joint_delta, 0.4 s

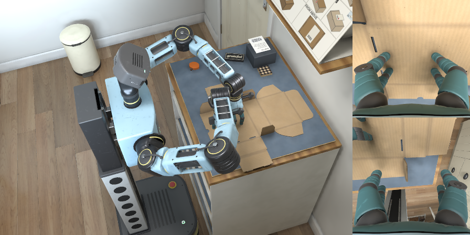R joints 123 33 -111 118 -69 84 -13, 374 -109 114, 1 -14 -99, 2 -99 14, 112, tips 19 -66 131, 19 66 131, -19 66 131, -19 -66 131. L joints 104 18 -112 90 -76 74 -22, 476 38 28, 1 0 -100, 2 -100 0, 80, tips 18 47 131, 19 -49 131, -19 -48 131, -19 52 131. Torso joints 623. Base. Camera 70 -973 1422, 9 61 -78, 96 -26 -10

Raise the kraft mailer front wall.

R510518499532461470523480t500512500i500487500m500487500r500512500 L491498494498495493500497t500499500i500502500m500503500r500497500 B500500500
